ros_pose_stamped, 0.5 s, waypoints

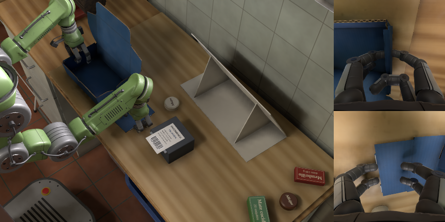R 475 -238 13, 3 20 -98, 16 97 21, 44, tips 18 -30 129, 18 30 130, -18 31 131, -18 -31 130. L 525 125 57, 0 -10 -99, 17 98 -10, 4, tips 19 9 140, 18 -11 134, -18 -41 146, -18 -21 86. Base. Camera -92 -913 1298, 43 39 -82, 67 -75 0
right_pose: {position: {x: 0.4748, y: -0.2375, z: 0.0128}, orientation: {x: 0.082, y: 0.991, z: 0.104, w: 0.005}}
right_gripper: {position: 0.0442}
right_thumb: {thumb_x: 0.0181, thumb_y: -0.0297, thumb_z: 0.1290}
right_index: {index_x: 0.0184, index_y: 0.0305, index_z: 0.1305}
right_middle: {middle_x: -0.0184, middle_y: 0.0312, middle_z: 0.1308}
right_ring: {ring_x: -0.0184, ring_y: -0.0310, ring_z: 0.1302}
left_pose: {position: {x: 0.5252, y: 0.1248, z: 0.0568}, orientation: {x: 0.084, y: 0.995, z: -0.052, w: 0.005}}
left_gripper: {position: 0.0043}
left_thumb: {thumb_x: 0.0191, thumb_y: 0.0090, thumb_z: 0.1401}
left_index: {index_x: 0.0184, index_y: -0.0114, index_z: 0.1337}
left_middle: {middle_x: -0.0184, middle_y: -0.0412, middle_z: 0.1464}
left_ring: {ring_x: -0.0184, ring_y: -0.0209, ring_z: 0.0855}
base: {forward: 0.0000, left: 0.0000, turn_left: 0.000}

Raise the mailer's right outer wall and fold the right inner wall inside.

right_pose: {position: {x: 0.4768, y: -0.2233, z: 0.0070}, orientation: {x: 0.082, y: 0.991, z: 0.106, w: 0.005}}
right_gripper: {position: 0.0458}
right_thumb: {thumb_x: 0.0191, thumb_y: -0.0317, thumb_z: 0.1317}
right_index: {index_x: 0.0184, index_y: 0.0306, index_z: 0.1304}
right_middle: {middle_x: -0.0184, middle_y: 0.0317, middle_z: 0.1309}
right_ring: {ring_x: -0.0184, ring_y: -0.0290, ring_z: 0.1305}
left_pose: {position: {x: 0.5234, y: 0.1248, z: 0.0496}, orientation: {x: 0.082, y: 0.995, z: -0.053, w: -0.004}}
left_gripper: {position: 0.0002}
left_thumb: {thumb_x: 0.0194, thumb_y: -0.0082, thumb_z: 0.1292}
left_index: {index_x: 0.0184, index_y: 0.0013, index_z: 0.1280}
left_middle: {middle_x: -0.0184, middle_y: -0.0414, middle_z: 0.1460}
left_ring: {ring_x: -0.0184, ring_y: -0.0168, ring_z: 0.0969}
base: {forward: 0.0000, left: -0.0001, turn_left: 0.000}
